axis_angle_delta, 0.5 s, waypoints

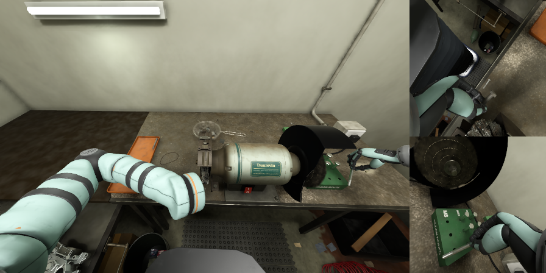R 407 -537 127, 3 0 -100, 86 52 2, 0, tips 12 35 103, 17 41 104, 3 50 107. L 322 48 103, 85 -10 -52, 52 -6 85, 3, tips 13 -31 104, 18 -47 105, 3 -48 105. Base. Head 2 40. Camera 103 2 550, 73 2 -68, 3 -100 0

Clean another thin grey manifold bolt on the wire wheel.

right position: 0.0 0.0 0.0; thumb: 0.2 1.0 -0.4; index: 0.0 -0.5 -0.2; middle: 0.1 -0.7 -0.3
left position: 0.3 -1.0 0.2; rotation: -0.17 -0.98 -0.03 3.0; gripper: 0.0; thumb: 0.1 -1.3 -0.4; index: -0.1 0.9 -0.4; middle: 0.0 0.4 -0.2
base: 0.0 0.0 0.0
